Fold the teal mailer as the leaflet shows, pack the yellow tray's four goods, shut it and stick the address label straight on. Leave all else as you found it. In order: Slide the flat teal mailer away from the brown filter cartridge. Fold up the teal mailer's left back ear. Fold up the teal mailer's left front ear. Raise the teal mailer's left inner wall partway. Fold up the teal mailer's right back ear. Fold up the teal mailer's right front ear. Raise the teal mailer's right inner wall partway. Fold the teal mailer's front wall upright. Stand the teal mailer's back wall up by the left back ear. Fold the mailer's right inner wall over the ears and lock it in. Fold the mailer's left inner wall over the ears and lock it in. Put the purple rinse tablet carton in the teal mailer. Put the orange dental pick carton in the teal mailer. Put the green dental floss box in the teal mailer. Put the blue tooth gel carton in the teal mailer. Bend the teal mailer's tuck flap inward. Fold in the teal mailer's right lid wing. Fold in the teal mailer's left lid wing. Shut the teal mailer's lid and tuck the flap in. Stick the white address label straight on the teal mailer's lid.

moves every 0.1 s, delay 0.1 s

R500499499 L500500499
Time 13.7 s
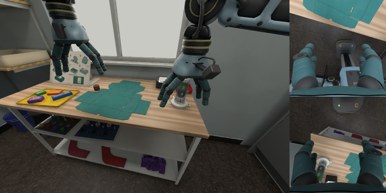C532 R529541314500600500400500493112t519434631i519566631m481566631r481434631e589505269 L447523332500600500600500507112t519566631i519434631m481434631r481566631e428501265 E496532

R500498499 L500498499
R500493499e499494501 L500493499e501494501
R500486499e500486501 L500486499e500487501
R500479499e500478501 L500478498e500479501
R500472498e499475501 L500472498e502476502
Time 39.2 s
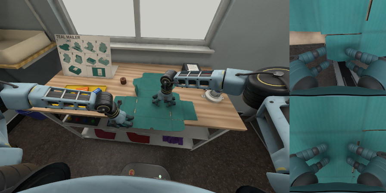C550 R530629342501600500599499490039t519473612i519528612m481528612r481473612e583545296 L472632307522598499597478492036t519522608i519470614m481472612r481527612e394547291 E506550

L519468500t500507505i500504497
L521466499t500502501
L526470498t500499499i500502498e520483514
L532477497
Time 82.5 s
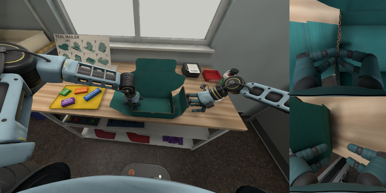C551 R556612327435576505575566494039t519472612i519527612m481528612r481473611e622549257 L482621338502597523600500491000t519506608i519493608m481489626r481504624e416535303 E506550

R464496502501500515500
R467498502501500510500e495503514
R470499502501500507500
R477500501
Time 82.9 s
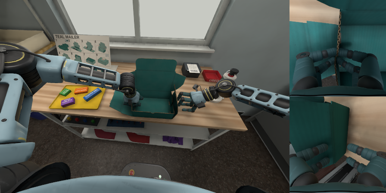C551 R544611327425565505565576495039t519473612i519527612m481528612r481473611e620551261 L482621338502597523600500491000t519506608i519493608m481489626r481504624e415535303 E506550

hold
R494500499
hold
Rr500499501
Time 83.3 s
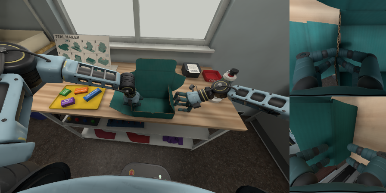C551 R541611328423564506564577495038t519473611i519527612m481528612r481473611e620551262 L482621338502597523600500491000t519506608i519493608m481489626r481504624e415535303 E506550

hold
R497501500500500499500
R494503501502500493500
R490505502505500487500t500498501
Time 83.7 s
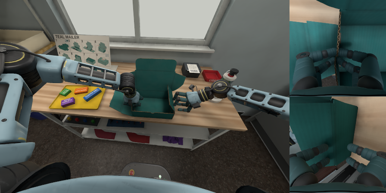C550 R541612328424565506565576496038t519473611i519527612m481528612r481473611e619551262 L482621338502597523600500491000t519506608i519493608m481489626r481504624e415535303 E506550

R490506503508501483500
R492506504510501482500r500498502
R494506505511502481500
R496506505512503481500t500501500
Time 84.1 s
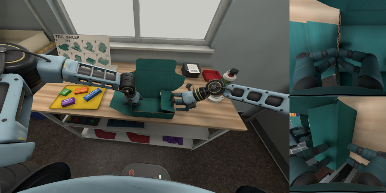C550 R539614329439578514579562502039t519472612i519527612m481528612r481473611e618545266 L482621338502597523600500491000t519506608i519493608m481489626r481504624e416535304 E506550

R497505505512503481500r500498502
R498505505512504481500e490483511
R499505505512505482500e491490511
R500505506512505482500e491496512
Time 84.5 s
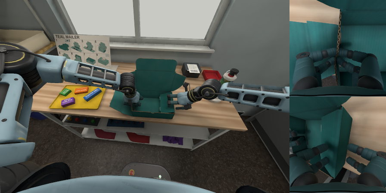C550 R538615331457586527590543506038t519473612i519527612m481528612r481472612e615539269 L483621338502597523600500491000t519506608i519493608m481489626r481504624e416535304 E506550

R500504507512506482500e488496515
R501504507512507482500
R501505508513508483500
R501505508513508483500
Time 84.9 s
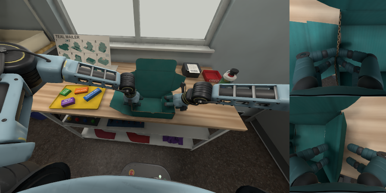C550 R539617334478588542597523503038t519473612i519527612m481528612r481472612e611538274 L483621338502597523600500491000t519506608i519493608m481489626r481504624e416535304 E506550

R501506509513508483500
R502506510513508484500
R502507511513508487500r500501500
R503508510512507490500r500501500
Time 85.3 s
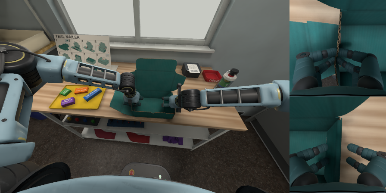C550 R540619337497583555600505497038t519473612i519527612m481528612r481472612e604538281 L483621338502597523600500491000t519506608i519493608m481489626r481504624e416535304 E506550

R502506507
hold
R502501502502501498500
hold
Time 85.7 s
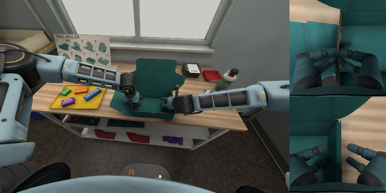C550 R540620339503579561600501493038t519473612i519527612m481528612r481472612e602540283 L483621338502597523600500491000t519506608i519493608m481489626r481504624e416535303 E506550

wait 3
Rt500502497i500497497m500497497
R501501501
hold
Rt500504499i500496499m500496499
Rt500505500i500495500m500496499
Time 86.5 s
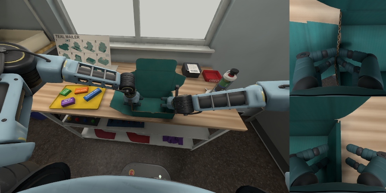C550 R540620339504579561600500493034t519475609i519525609m481525610r481472612e601540284 L483621338502597523600500491000t519506608i519493608m481489626r481504624e416535304 E506550

Ri500495500m500496500
Rt500505500i500495500m500495500
Rt500505500i500495500m500495500
Rt500505500i500495500m500495500
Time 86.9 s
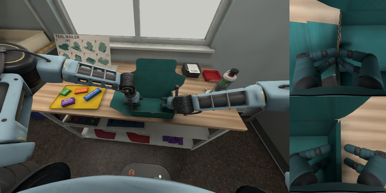C550 R540620339504579561600500493022t519481609i519519609m481521609r481472612e601540284 L483621338502597523600500491000t519506608i519493608m481489626r481504624e416535304 E506550

Rt500505500i500495500m500495500
Rt500500499i500495500m500495500
Rt500499499i500495500m500495500
Ri500495500m500495500
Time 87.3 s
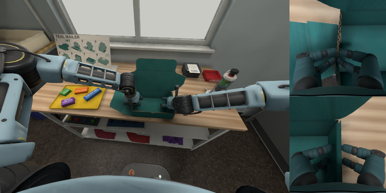C550 R540620339504579561600500493014t519484609i519514609m481515609r481473612e601540284 L483621338502597523600500491000t519506608i519493608m481489626r481504624e416535303 E506550

Ri500501500m500495500
R500500500m500495500
Rt500503498i500496497m500497497r500505498
Rt500507496i500489493m500492493r500512494
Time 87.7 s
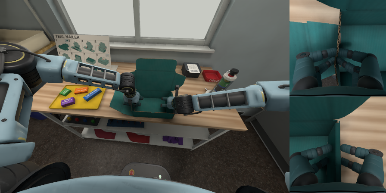C550 R540620339504579561600500493015t519482609i519514609m481511610r481472612e601540284 L483621338502597523600500491000t519506608i519493608m481489626r481504624e416535303 E506550

Rt500510493i500484489m500487488r500519490
Rt500510494m500487489
R499500499t500509494r500515492
R499501499
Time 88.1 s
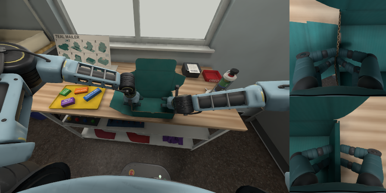C551 R540620339504579561600500493009t519484608i519509607m481510608r481477610e601540284 L483621338502597523600500491000t519506608i519493608m481489626r481504624e416535303 E506550

hold
hold
R499501500
hold
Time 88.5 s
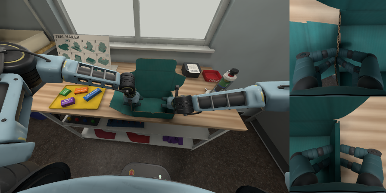C551 R540621339504579561600500493008t519485607i519509607m481509608r481478610e601540284 L482621338502597523600500491000t519506608i519493608m481489626r481504624e416535303 E506550

Rr500512493
R498502499
hold
Rt500507496r500510495
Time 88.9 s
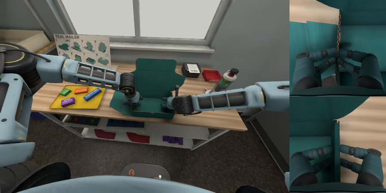C550 R540621339504579561600500493007t519486606i519509607m481509607r481480609e601540284 L482621338502597523600500491000t519506608i519493608m481489626r481504624e415535303 E506550

R498501500
hold
hold
hold
